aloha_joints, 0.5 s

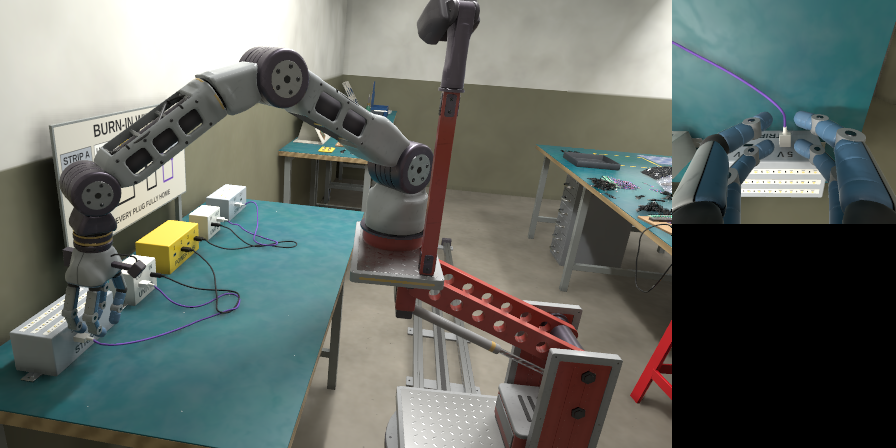R joints -43 56 68 -5 54 -41, 820 475 84, 7 -3 -100, 7 100 -2, 23, tips 19 -20 146, 18 19 146, -18 20 147, -18 -20 147. Torso joints 409. Base. Camera 363 1203 570, 5 -94 -34, -99 -8 6
[-0.747, 0.980, 1.184, -0.082, 0.945, -0.712, 0.18, 0.019, -0.020, 0.146, 0.018, 0.019, 0.146, -0.018, 0.020, 0.147, -0.018, -0.020, 0.147, 0.409, 0.000, 0.000, 0.000]

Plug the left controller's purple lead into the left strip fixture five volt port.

[-0.793, 0.832, 1.322, -0.047, 0.971, -0.678, 0.40, 0.019, -0.034, 0.147, 0.018, 0.034, 0.147, -0.018, 0.034, 0.147, -0.018, -0.035, 0.147, 0.409, 0.000, 0.000, 0.000]
